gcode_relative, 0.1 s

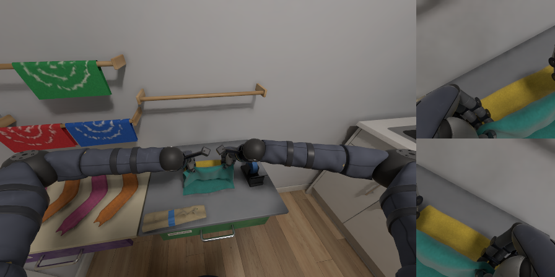R 544 -74 916, -4 22 -97, 99 14 -1, 2, tips 16 40 123, 21 58 125, 4 56 125, -12 58 121, -28 54 109. L 524 64 917, 2 -22 -97, -99 -14 1, 1, tips 17 -41 122, 21 -58 125, 4 -56 124, -12 -58 121, -27 -55 109. Base. Head 0 39. Camera 136 0 1406, 78 0 -63, 0 -100 0

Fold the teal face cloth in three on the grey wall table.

T1 G91 G1 X1.3 Y0.0 Z-2.0 A0.0 B0.0 C0.0 S0.0
T2 G91 G1 X1.4 Y0.3 Z-1.9 A0.0 B-0.2 C0.2 S0.0
